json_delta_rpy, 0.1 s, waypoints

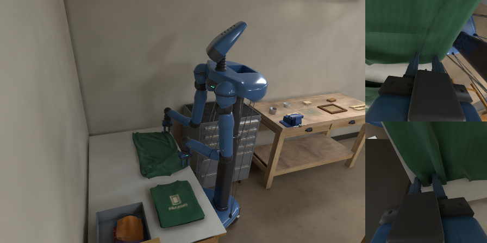R 301 -503 13, 5 0 -100, 100 0 5, 32. L 261 30 18, 0 0 -100, -98 -22 0, 36. Base. Camera 685 1443 1206, -24 -85 -48, -97 25 3

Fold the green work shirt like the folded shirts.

{"right": {"position": {"x": -1.2, "y": 0.5, "z": -3.7}, "rotation": {"roll": 0.0, "pitch": 1.1, "yaw": 0.1}, "grip": 0.29}, "left": {"position": {"x": -0.2, "y": 0.2, "z": 0.2}, "rotation": {"roll": -0.2, "pitch": 0.5, "yaw": -0.5}}, "base": {"forward": 0.0, "left": 0.1, "turn_left": 0.0}}
